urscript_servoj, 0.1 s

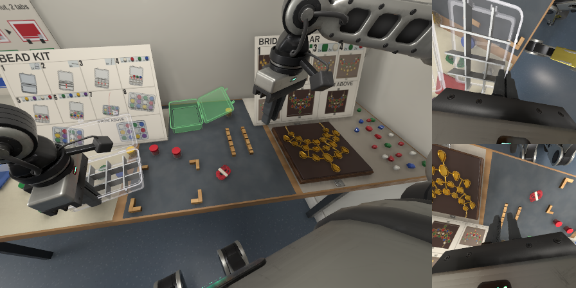R joints 108 70 -96 123 -79 96 -139, 350 -280 172, 0 0 -100, -20 98 0, 16. L joints 116 43 -126 124 -83 65 -17, 353 164 75, 0 0 -100, -100 1 0, 2. Torso joints 308. Base. Head -23 49. Camera 112 -31 428, 61 -26 -75, -39 -92 0
servoj([1.8922, 1.2296, -1.6800, 2.1513, -1.3723, 1.6780, -2.4194]) # right
rq_move(219) # right
servoj([2.0240, 0.7441, -2.1969, 2.1637, -1.4483, 1.1375, -0.2932]) # left
rq_move(251) # left
set_torso([0.308])
set_base([0.000, 0.000, 0.0000])
set_head([-0.4045, 0.8494])

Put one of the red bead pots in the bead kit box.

servoj([1.8921, 1.2293, -1.6802, 2.1512, -1.3732, 1.6778, -2.4193]) # right
servoj([2.0326, 0.8030, -2.2121, 2.1526, -1.4507, 1.1538, -0.3249]) # left
rq_move(254) # left
set_base([0.000, 0.000, 0.0002])
